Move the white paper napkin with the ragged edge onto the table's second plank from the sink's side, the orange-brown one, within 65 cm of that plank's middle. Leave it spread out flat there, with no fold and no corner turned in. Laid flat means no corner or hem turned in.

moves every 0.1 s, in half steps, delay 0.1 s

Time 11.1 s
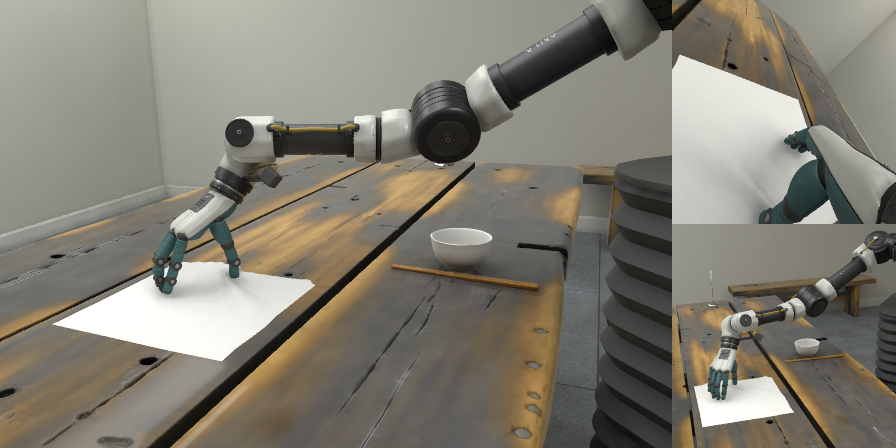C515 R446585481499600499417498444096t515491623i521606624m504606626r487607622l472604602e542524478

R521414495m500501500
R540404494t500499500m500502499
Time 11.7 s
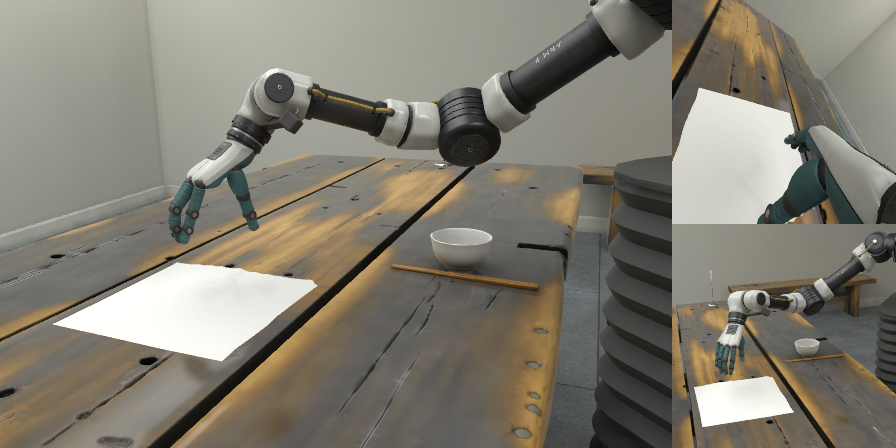C515 R456563480498600500417498444096t515488623i521606624m504607625r487607622l472604602e554528494

R521482495
hold
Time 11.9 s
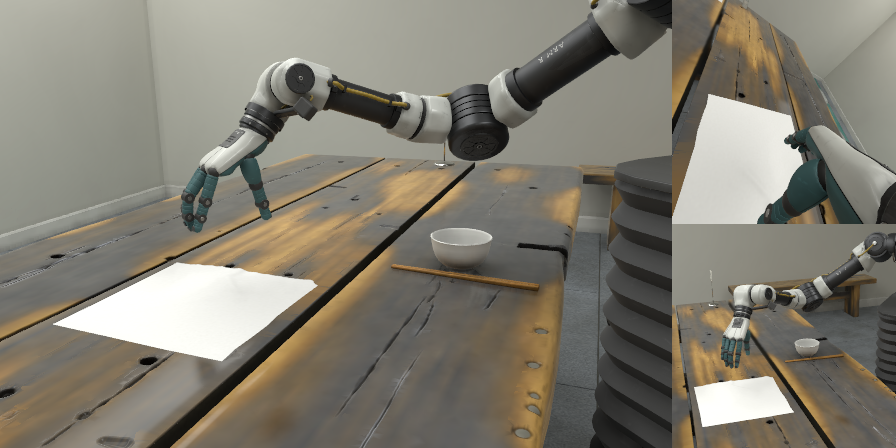C515 R460559479498600500417498444096t515488623i521606624m504607625r487607622l472604602e558526500

hold
hold
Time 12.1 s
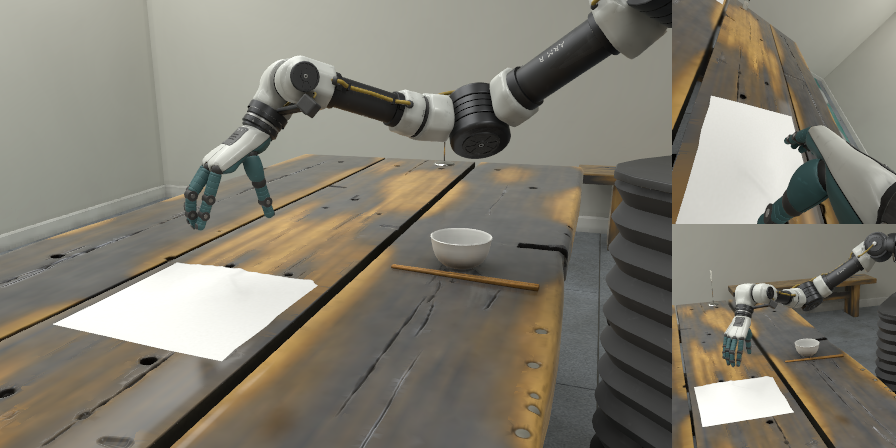C515 R461559478499600499417498444096t515488623i521606624m504607625r487607622l472604602e559526500

hold
hold
R504496501
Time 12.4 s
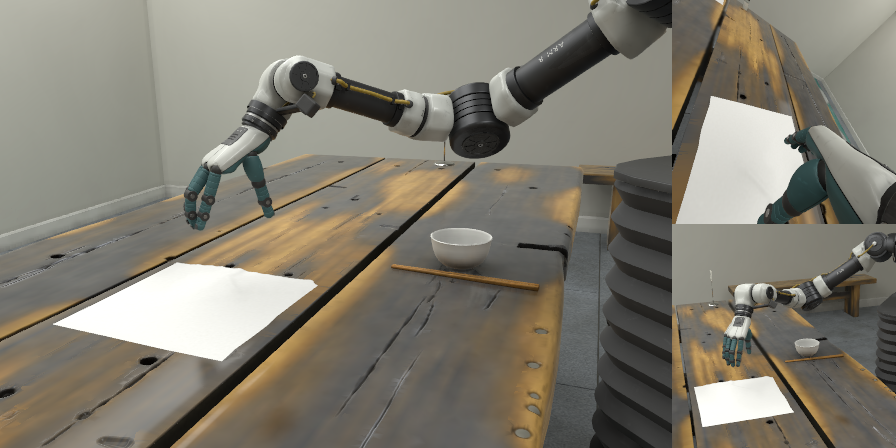C515 R461559478499600499417498444096t515488623i521606624m504607625r487607622l472604602e559526501

R505494503
hold
